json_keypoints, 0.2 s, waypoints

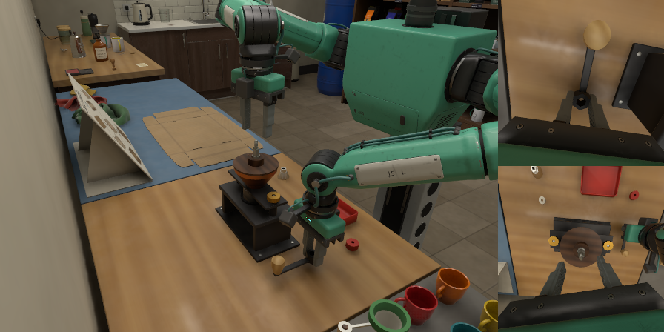R 602 15 275, -1 0 -100, -18 98 0, 54. L 576 199 35, 0 0 -100, -8 -100 0, 25. Base. Camera 1009 592 568, -49 -73 -48, -83 55 1
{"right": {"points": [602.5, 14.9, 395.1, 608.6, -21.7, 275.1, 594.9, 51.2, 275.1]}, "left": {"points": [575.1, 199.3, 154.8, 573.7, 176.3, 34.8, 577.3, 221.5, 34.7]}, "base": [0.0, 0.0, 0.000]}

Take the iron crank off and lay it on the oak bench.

{"right": {"points": [601.8, 14.9, 369.4, 607.9, -21.8, 249.4, 594.2, 51.1, 249.4]}, "left": {"points": [578.4, 199.1, 139.8, 575.0, 188.9, 19.8, 576.6, 209.3, 19.8]}, "base": [-0.1, -0.2, 0.000]}
